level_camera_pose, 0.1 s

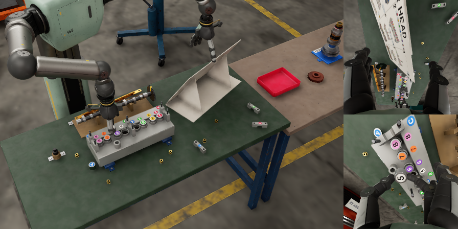R -263 1263 1157, 1 100 0, -9 0 100, 24, tips 0 -22 145, 23 78 145, 0 20 147, -23 78 145. L 152 1116 1508, 0 100 -1, 53 -1 -85, 126, tips 0 76 145, 23 -74 147, 0 -74 147, -23 -74 147. Base. Camera 1438, 0 72 70, 100 0 0
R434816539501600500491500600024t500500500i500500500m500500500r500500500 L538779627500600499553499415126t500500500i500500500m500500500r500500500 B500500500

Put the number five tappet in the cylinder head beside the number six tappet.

R440818546501600501460500592010t500513495m500479492
